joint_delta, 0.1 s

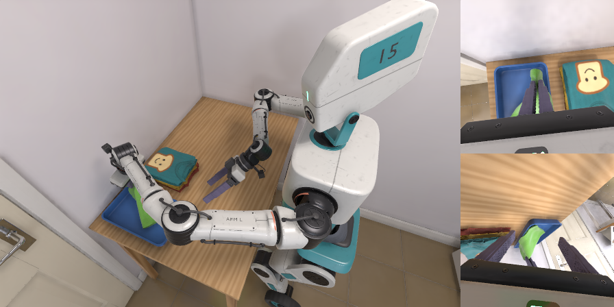R joints 82 11 -94 123 31 -73 107, 406 144 913, 57 55 -62, -38 84 40, 110. L joints 95 30 -95 55 89 -69 -150, 704 252 912, 37 -7 -92, 6 -99 10, 7. Torso joints 297. Base. Camera 105 548 1662, 31 -60 -74, -90 -44 -1

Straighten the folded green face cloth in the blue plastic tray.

L493499505497499510465501 B500500500
